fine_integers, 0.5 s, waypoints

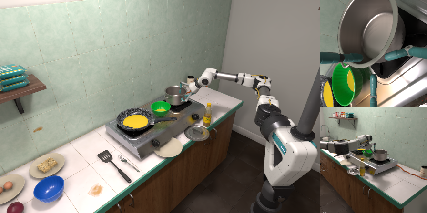R 420 -789 190, 57 -39 -73, -60 41 -69, 47, tips 0 -29 167, 27 15 168, -25 15 167. Base. Camera 563 686 1040, 1 -84 -54, -100 0 -1
41999,-78903,18966,-12243,23333,-9286,4710,0,-2950,16730,2739,1478,16788,-2537,1452,16738,0,0,0

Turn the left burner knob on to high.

40905,-78151,26134,-12234,23344,-9273,4714,0,-2933,16724,2598,1464,16750,-2478,1403,16730,5,6,1
